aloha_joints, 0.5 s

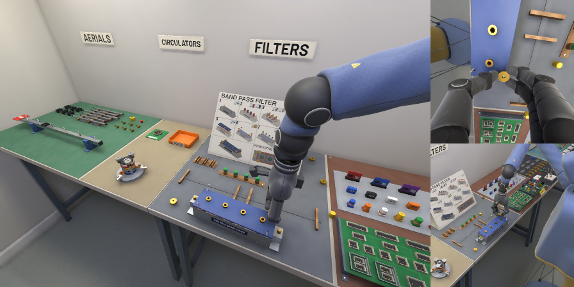R joints 123 22 -114 132 -62 15 -162, 531 -23 86, 0 1 -100, 100 -2 0, 13, tips 0 -19 176, 15 17 178, -15 18 178. Torso joints 595. Camera 140 24 577, 78 27 -57, 32 -95 0
[2.140, 0.391, -1.987, 2.306, -1.084, 0.262, -2.824, 0.09, 0.000, -0.019, 0.176, 0.015, 0.017, 0.178, -0.015, 0.018, 0.178, 0.595]

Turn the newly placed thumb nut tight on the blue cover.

[2.113, 0.396, -1.953, 2.298, -1.121, 0.266, -2.026, 0.00, 0.000, -0.005, 0.171, 0.015, 0.006, 0.174, -0.015, 0.005, 0.174, 0.595]
